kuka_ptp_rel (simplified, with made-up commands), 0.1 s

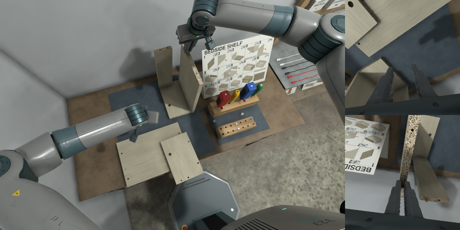R joints 91 16 -90 75 75 -81 60, 777 -50 1206, 31 1 -95, -1 100 0, 9. L joints 90 45 -117 116 58 -53 59, 595 201 1034, 31 -15 -94, 42 91 0, 45. Torso joints 928. Base. Camera 292 183 1810, 33 -11 -94, -31 -95 0

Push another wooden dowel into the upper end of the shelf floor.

R: PTP_REL {A1 0.03, A2 0.07, A3 0.00, A4 0.25, A5 -0.03, A6 -0.05, A7 0.17}
R: GRIP(15.9)
L: PTP_REL {A1 0.01, A2 0.07, A3 0.01, A4 0.17, A5 -0.13, A6 -0.06, A7 0.12}
